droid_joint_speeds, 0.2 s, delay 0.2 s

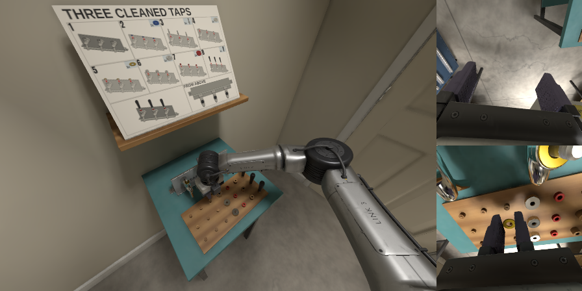R joints 89 27 -102 97 -92 78 -129, 528 -92 879, 0 0 -100, 31 -95 0, 19. L joints -7 122 28 121 127 -89 40, 356 353 1175, 0 0 -100, 0 -100 0, 94. Torso joints 352. Base. Head -19 44. Camera 238 -26 1426, 68 -23 -69, -32 -95 0

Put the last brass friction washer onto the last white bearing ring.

[0.19, 0.13, 0.01, -0.46, 0.18, 0.03, -0.37, 0.84, 0.02, 0.02, 0.02, -0.04, 0.04, -0.04, -0.02, 0.00, -0.023, 0.000, 0.000, 0.00, 0.00, 0.00]
